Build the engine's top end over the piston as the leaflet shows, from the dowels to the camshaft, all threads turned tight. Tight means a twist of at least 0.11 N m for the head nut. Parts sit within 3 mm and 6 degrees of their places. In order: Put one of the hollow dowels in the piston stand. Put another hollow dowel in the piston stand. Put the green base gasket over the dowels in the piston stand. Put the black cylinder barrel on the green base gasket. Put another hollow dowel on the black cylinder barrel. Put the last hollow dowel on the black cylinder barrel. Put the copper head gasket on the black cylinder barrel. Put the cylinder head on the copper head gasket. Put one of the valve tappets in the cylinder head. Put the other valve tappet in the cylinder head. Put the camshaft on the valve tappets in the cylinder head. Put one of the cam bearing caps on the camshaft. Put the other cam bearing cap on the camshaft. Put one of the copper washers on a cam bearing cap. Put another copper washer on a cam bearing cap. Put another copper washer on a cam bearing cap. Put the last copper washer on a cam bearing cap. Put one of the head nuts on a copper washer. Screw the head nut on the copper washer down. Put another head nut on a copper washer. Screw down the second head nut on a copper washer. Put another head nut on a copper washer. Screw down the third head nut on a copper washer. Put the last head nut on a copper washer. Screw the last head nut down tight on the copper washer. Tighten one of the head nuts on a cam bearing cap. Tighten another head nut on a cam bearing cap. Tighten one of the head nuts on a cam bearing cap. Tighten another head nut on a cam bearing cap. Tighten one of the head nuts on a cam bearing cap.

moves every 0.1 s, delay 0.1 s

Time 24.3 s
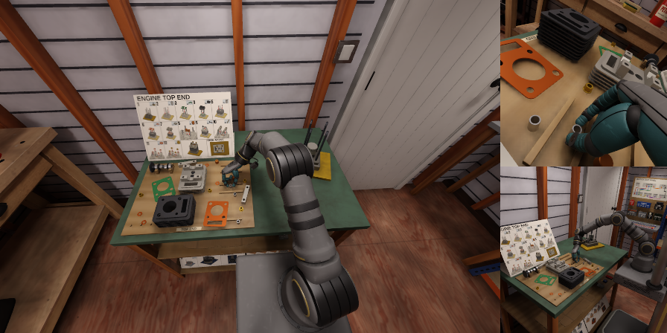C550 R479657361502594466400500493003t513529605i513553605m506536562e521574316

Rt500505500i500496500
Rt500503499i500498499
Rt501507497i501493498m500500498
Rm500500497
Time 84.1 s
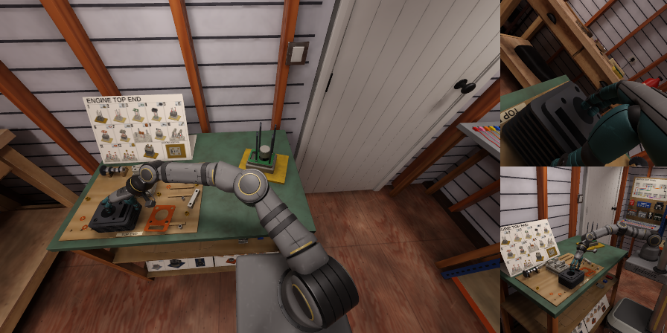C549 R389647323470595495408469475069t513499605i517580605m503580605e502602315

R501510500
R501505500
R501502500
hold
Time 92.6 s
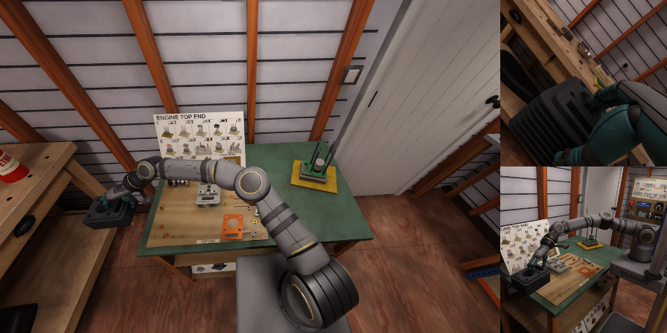C550 R390642326470595494408469476051t514506605i517569605m504570605e503599317

R521490506500511500500
R534488511500518499500
R543486514500522497500
R549486517500526495500
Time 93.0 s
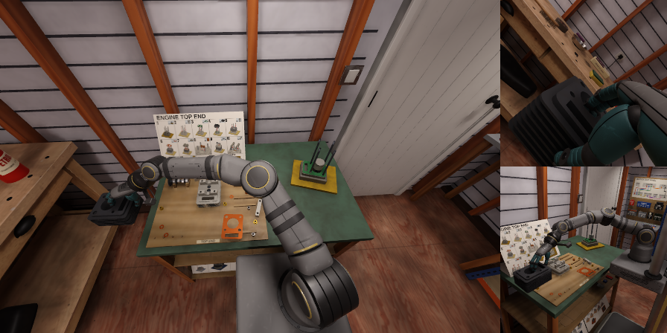C550 R395641328471596498405471486051t514506605i517570605m504570605e509592319

R551486518499528494500
R552486519499529494500
R552485520498529494500
R553483520498530495500
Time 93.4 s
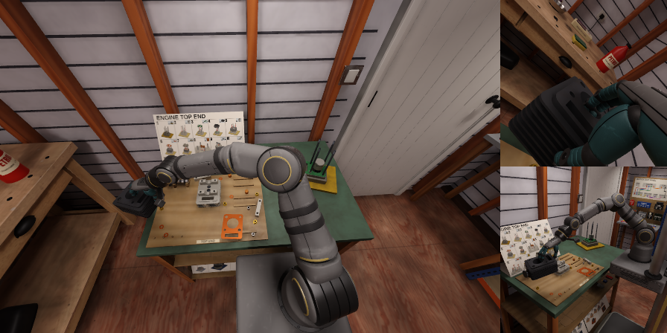C550 R412638335480598505404480517051t514506605i517570605m504570605e518570309

R553482521498530496500
R553481521498530497500
R553482521499530498500
R554482521499530499500t501535492i501483497
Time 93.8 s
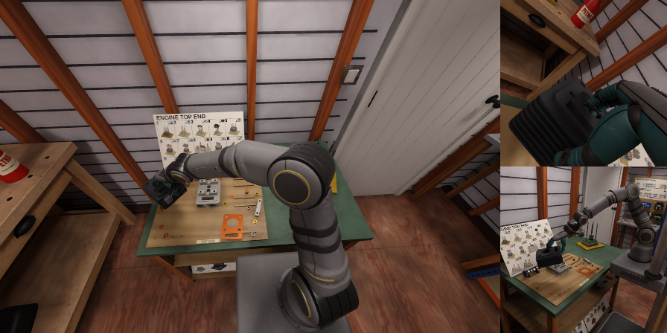C550 R431635342490599507415488551051t514506605i517570605m504570605e522557294

R554482521500530500500
R555482521501530500500
R555483521502531501500
R555483521502531501500
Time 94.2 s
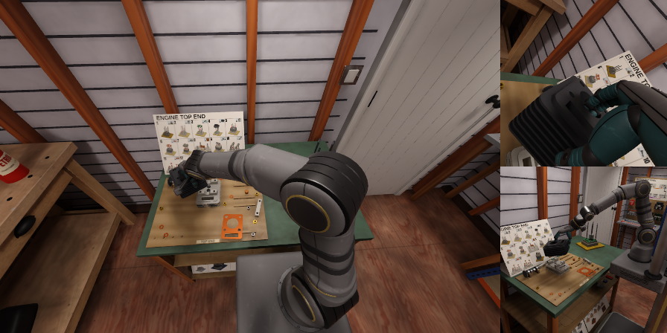C550 R449632349495600508438491578051t512507605i518570605m504570605e525552282

R555483521503531501500
R555483522503530500500
R555483522503530500500
R555483522504530500500
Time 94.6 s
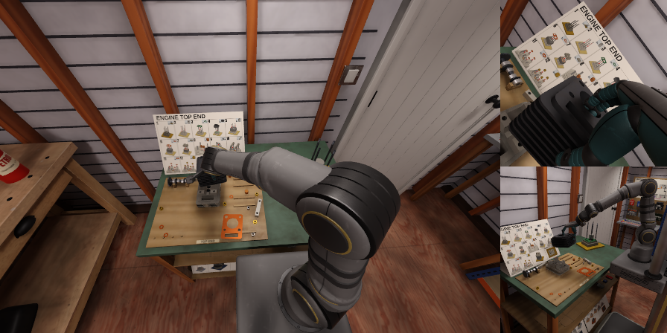C550 R468628356498599510471490595051t512507605i518570605m504570605e528549276

R555483521504530500500
R554484520504530499500
R555484520504530499500
R554484520505530498500t504534493i500483498
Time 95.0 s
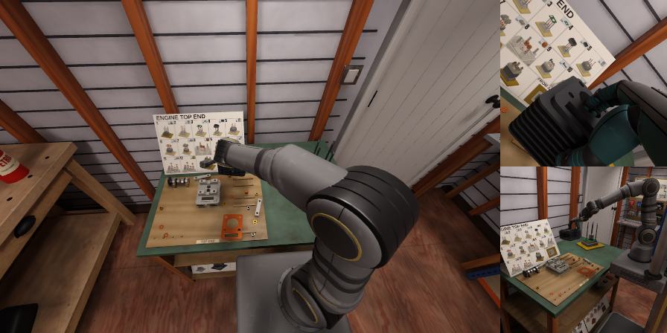C550 R487625363502599512507488599051t512507605i518570605m504571605e531549274

R555484521505530498500
R554484521505530497500
R554485521504531497500
R553485520504530497500
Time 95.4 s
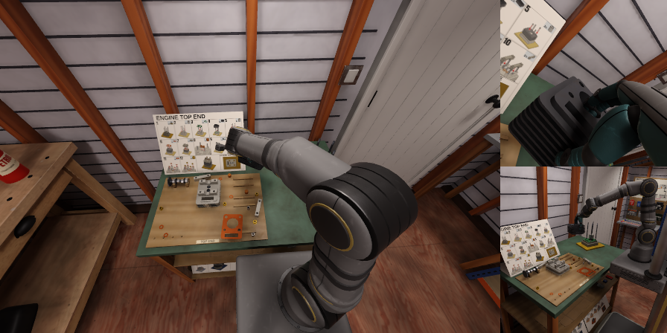C550 R506621371508599513542485590051t513507605i518570605m504571605e531549276

R554485520504530497500
R553485520504530496500
R554485520504530495500
R553485520503530495500
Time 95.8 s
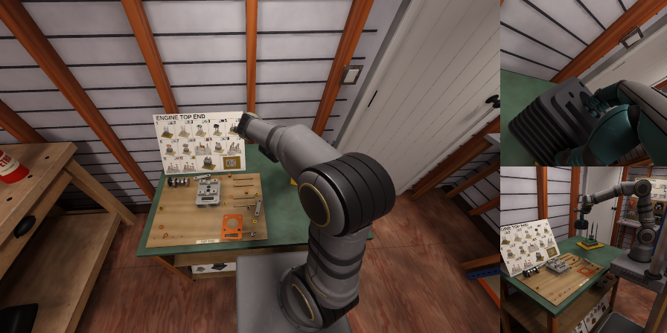C550 R525618378515598512571481568051t513506605i518570606m504571605e529551283

R554485520503529495500
R554486521502530495500
R553487521502530495500
R553489521501530495500
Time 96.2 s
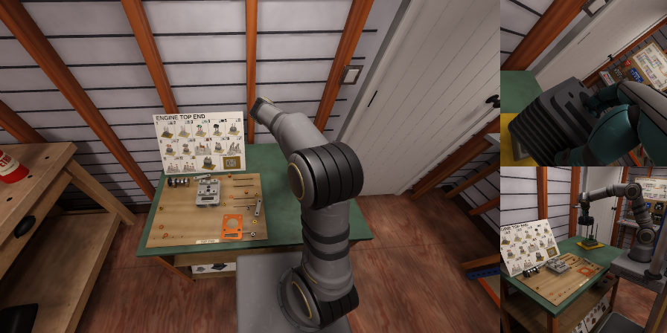C550 R546612382522597506589477539051t513506605i518570606m504570605e530554292

R552491521501529495500
R547492519501526495500
R539493516501521496500
R525498510501514497500
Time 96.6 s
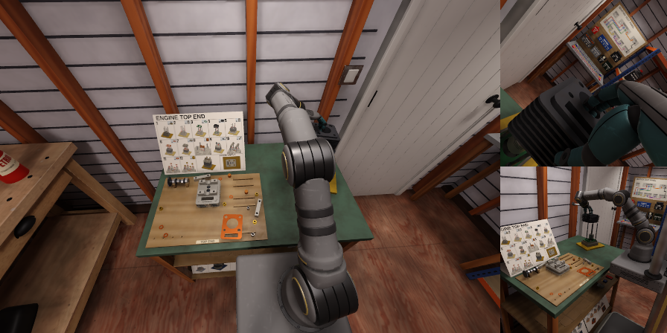C550 R565610389526596497596474505051t513506605i518570606m504570605e531566308

R513504504t504535492m498488497
R504504501
hold
hold
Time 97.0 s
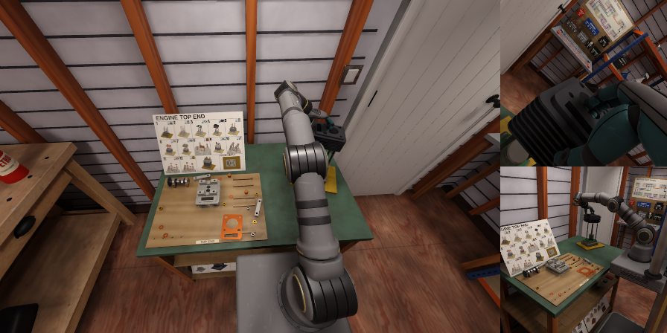C550 R571613392527596494596473493052t514506605i518570606m503570605e534575315

hold
R499494498500500496500
R499495498500499493500t501535492m500488497
R500495498500499492500
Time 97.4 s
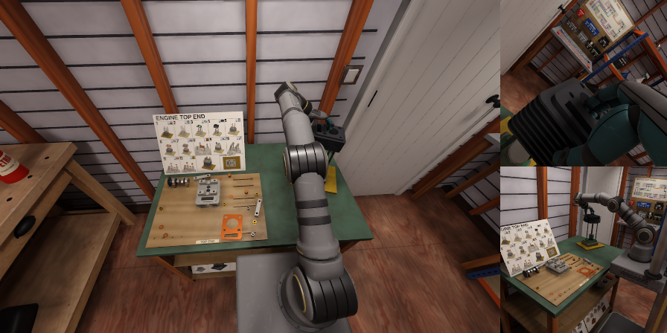C550 R571613392527596494596472493052t515506605i518570606m503570605e534575315

R500495498500499492500
R500495498
hold
R500495498500500497500t500535493
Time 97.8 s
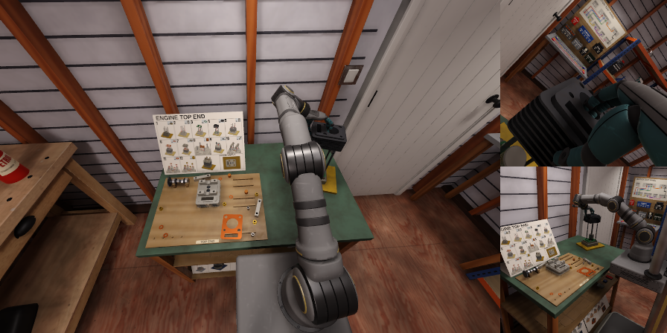C550 R572613392534594494594466494051t515506605i518570606m503570605e532574314

hold
hold
R499497499
R499500499500501498500
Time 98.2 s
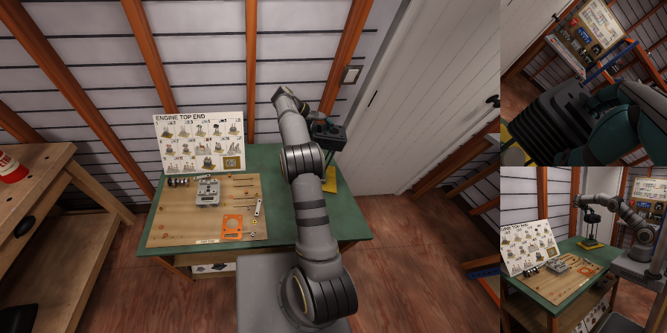C550 R572614392535594494594465494052t513505605i518569606m503570606e532574314

R499502499t503536492
R500501499
R500499498
hold
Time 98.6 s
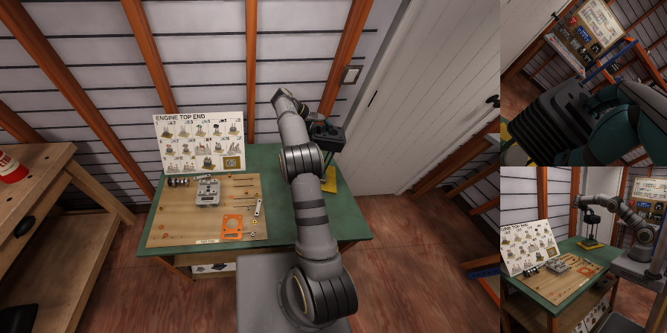C550 R572615392535594494593465493052t513505605i518569606m503570606e532575315

hold
hold
R501497499
hold
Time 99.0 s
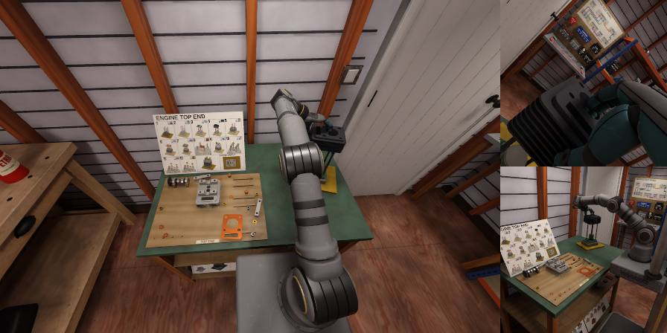C550 R572616392535594494593465493052t513506605i518569606m503570606e532575315

R502496500
R501495500
R500494500
R499494500
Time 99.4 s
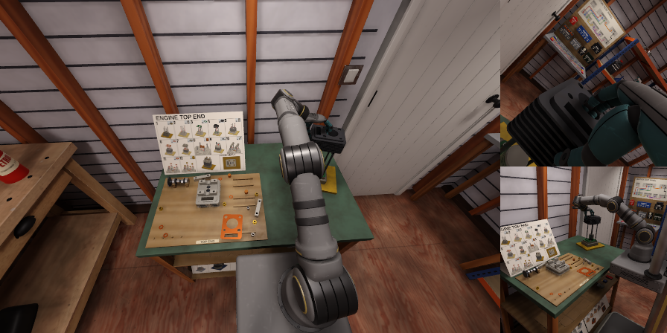C550 R572616392535594494593465493052t513505605i518569606m503570606e532575315

R498494500
hold
R498494499
R497494498
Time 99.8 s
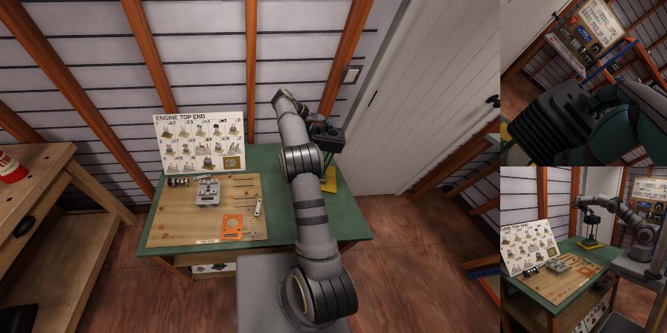C550 R572616392535594494593465493052t513505605i518569606m503570606e532576315

hold
R497494497
R498494497
R498494496
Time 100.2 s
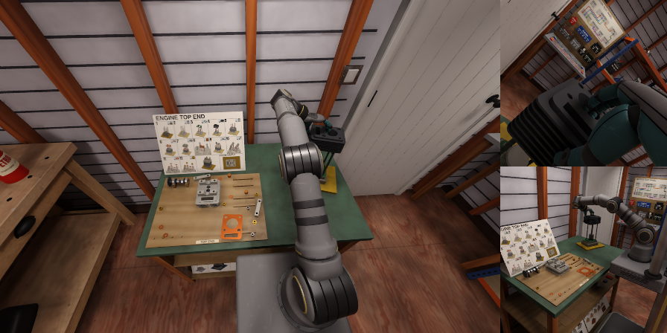C550 R571616392535594494593465493051t514506605i518569606m503570606e531576315

hold
R499494497
R500494497
hold
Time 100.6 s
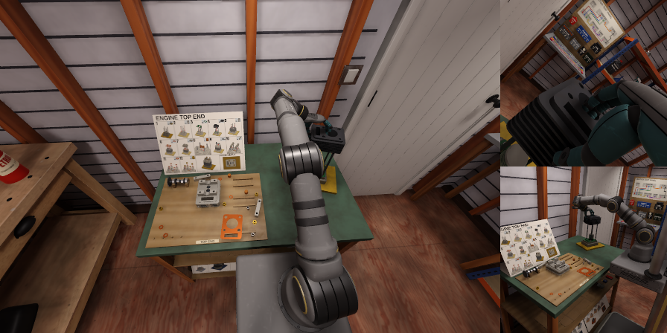C550 R571616391535594494593465493051t514506605i518569606m503570606e531575315

R501494498
R501494499
Rt500535493
R501495500
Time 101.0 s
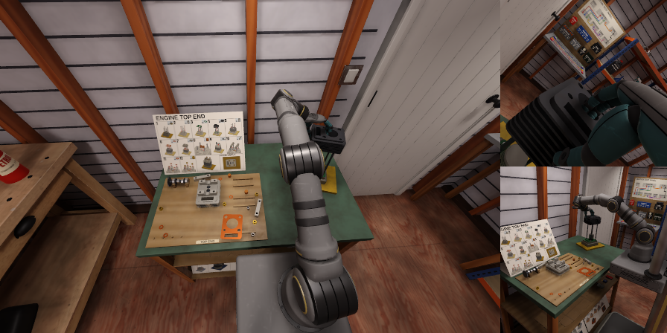C550 R572616391535594494593465493051t514506605i518569606m503570606e532574314

hold
R500495500
R499495500
hold
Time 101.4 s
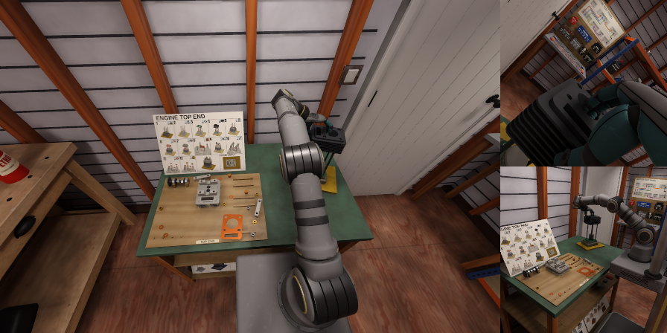C550 R572616392534594494593465493052t513505605i518569606m503570606e532575315

R499494499t502536492
R498494498
hold
hold
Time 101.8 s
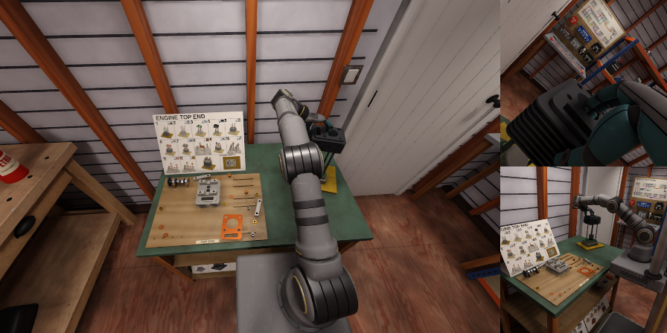C550 R572616392535594494593465493052t513506605i518569606m503570606e532575315

R499494498
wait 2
R499504498
R499513498
R499522498
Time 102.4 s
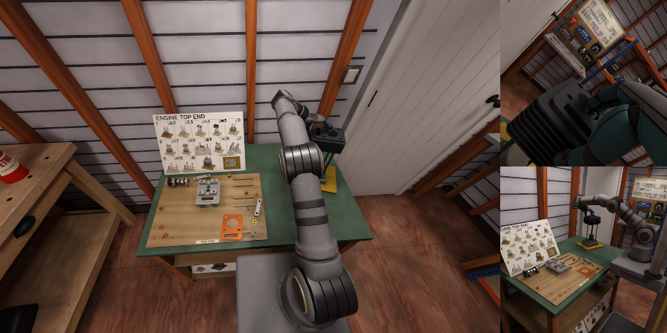C550 R572617392535594494593465493051t513506605i518569606m503570606e531575315

R499525499
R499526499
R499528499
R499528499
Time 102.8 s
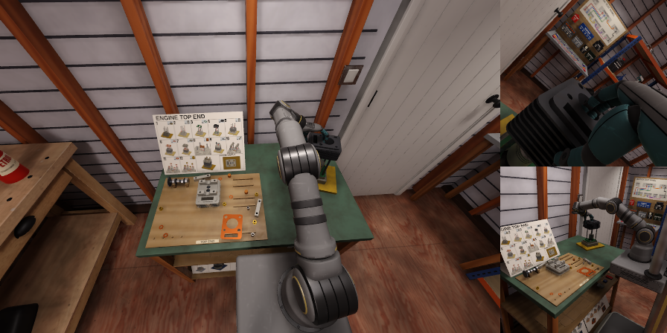C550 R572628392535594494593465493051t514506605i518569606m503570606e531577316

R499527499e499511507
R499523499e500510507
R499518499e499509506
R499513499e497507504
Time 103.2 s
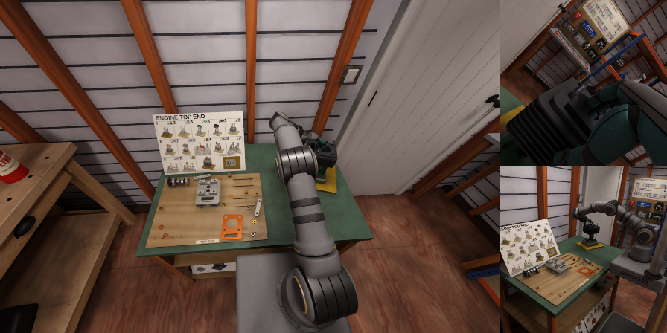C550 R572639392535594494593465493051t514506605i518569606m503570606e531581318

R499511499e497507504
R499511498e498508505
R499513499e499509505
R499515499t499536492e499510506
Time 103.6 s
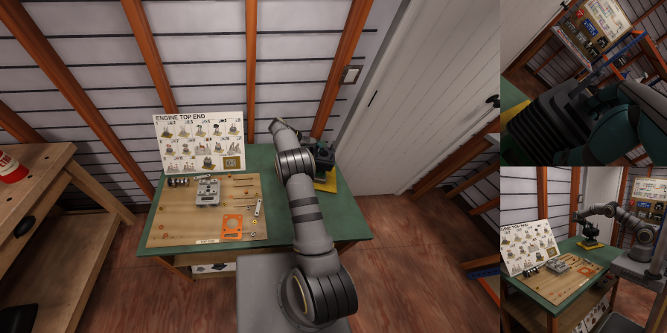C549 R568644394535594494593465492051t514506605i518569606m503570606e526582322

R499516499e498511506
R499514499e498510506
R499510499t500535493m500488497e498508505
R499506499e498506504
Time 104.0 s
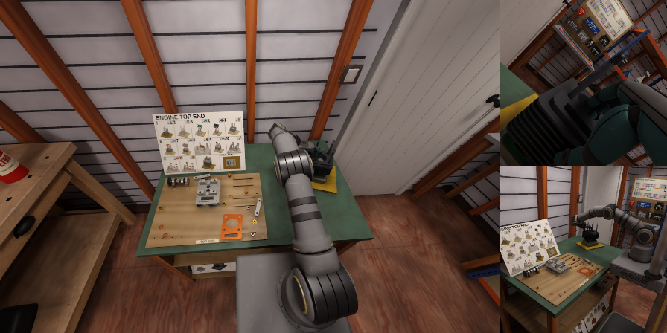C549 R568651394535594494593465492051t513506605i517570606m503570606e526586323

R499503499e498505503
R499500499e497504502
Re497502501
hold
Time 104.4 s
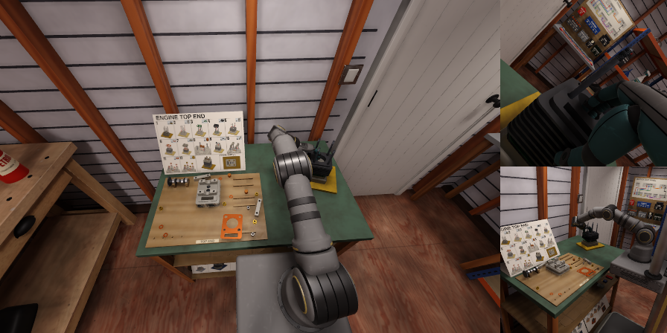C549 R568652394535594494593465492051t513506605i518570606m503570605e526587324

hold
hold
R500496500500500502500
hold
hold
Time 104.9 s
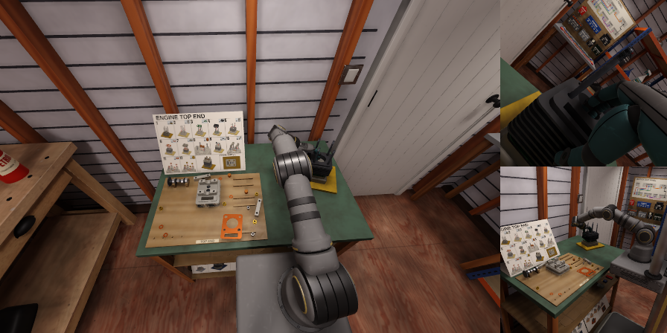C549 R568652394533594494594466492051t513507605i517570606m503571605e526587324

R499496499
R499496500500500502500
hold
hold
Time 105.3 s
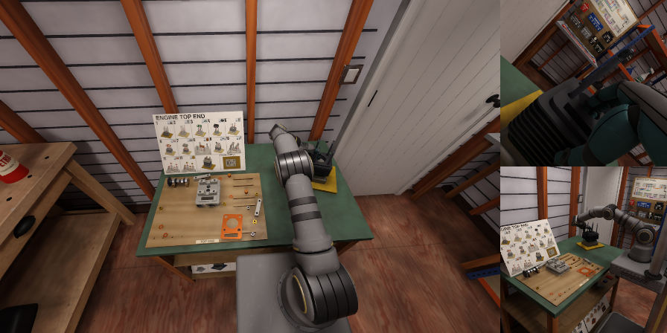C549 R568652394531595494595469491051t513507605i517570606m503571605e526586323

R500495500
hold
hold
R499495499500500502500
hold
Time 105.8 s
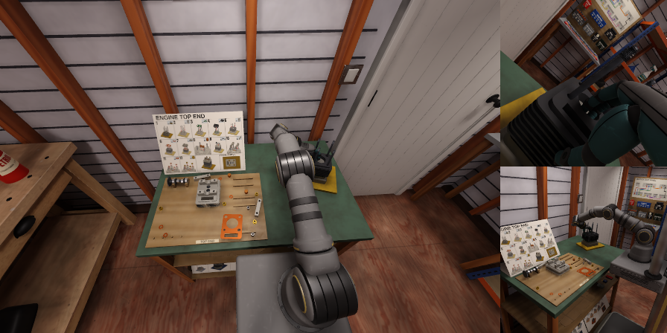C549 R568653394529595494595470491051t513507605i517570606m503570606e527586323

hold
hold
hold
R499498499500500497500t499525496i500487499m500490498
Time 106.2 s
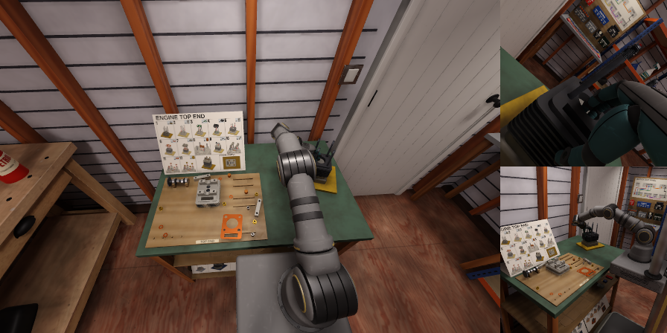C549 R568653394527596494596473491050t513508605i517570606m503571606e528586323

Rt499509500i500496500m500497500
Rt500499500i500501500m500501500
Rt500499500i500502500m500502500
Rt500499500i500502500m500502500
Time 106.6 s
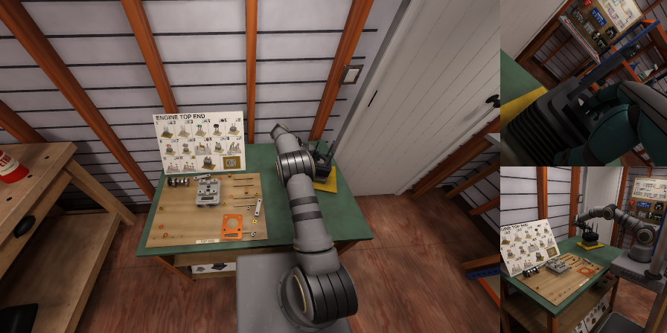C549 R568653394529596494595471490053t513506605i517571606m503571606e527586324

Rt500499500i500502500m500502500
Rt500494500i500505500m500505500
Rt500496500
R501500500t500499499m500502499
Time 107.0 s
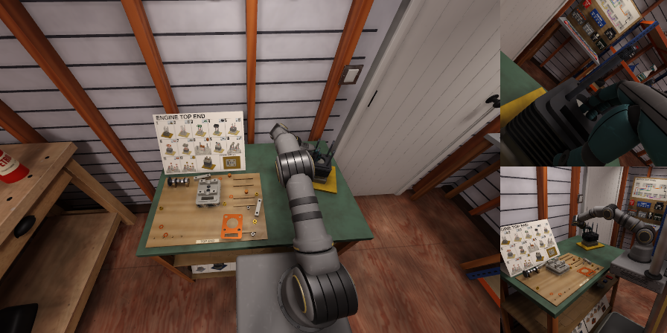C549 R568653394529595494595470491059t513503605i517574606m503575606e527586324

Ri500499499m500499499
Rt500502500
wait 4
R500500500
hold
hold
R501495499
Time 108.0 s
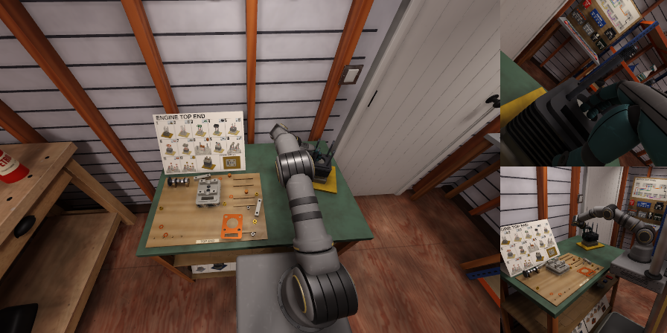C549 R568653394529595494595470491060t513503605i517575605m503576605e527587324

R502490498
R502483499
R501478499
R500470500
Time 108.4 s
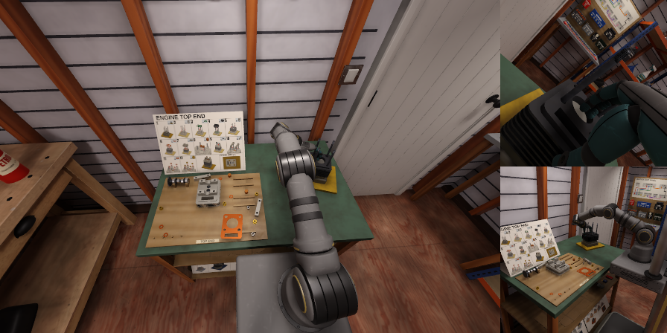C549 R568650394529595494595470491060t513503605i517575605m503576605e527585323

R500462500
R501457500
R501456500
R501456500
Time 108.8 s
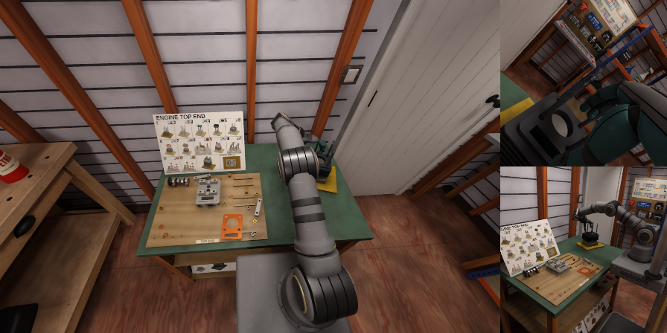C549 R568638394529595494595470491060t513503605i517575605m503576605e527580321

R501458500
R501465500
R501473499
R500485499
